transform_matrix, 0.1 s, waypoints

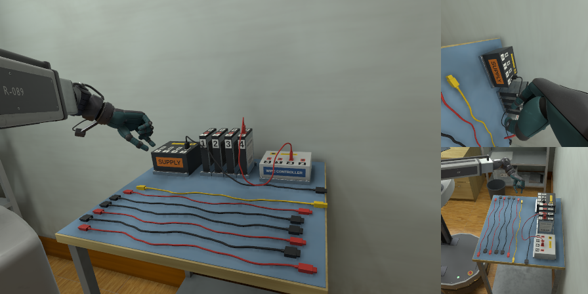R 632 153 163, 0 -65 -76, 100 0 0, 6, tips 15 30 122, 15 65 123, 6 36 87, -8 31 78, -18 32 70. Base. Camera 1 -329 386, 88 35 -31, 34 -94 -9
matrix: 0.000 1.000 0.005 0.632 0.756 0.003 -0.654 0.153 -0.654 0.004 -0.756 0.163; gripper: 0.006; thumb: 0.015 0.030 0.122; index: 0.015 0.065 0.123; middle: 0.006 0.036 0.087; ring: -0.008 0.031 0.078; little: -0.018 0.032 0.070
base: 0.000 0.000 0.000

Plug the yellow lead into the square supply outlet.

matrix: 0.000 1.000 0.002 0.632 0.704 0.002 -0.710 0.191 -0.710 0.001 -0.704 0.129; gripper: 0.005; middle: 0.007 0.036 0.087
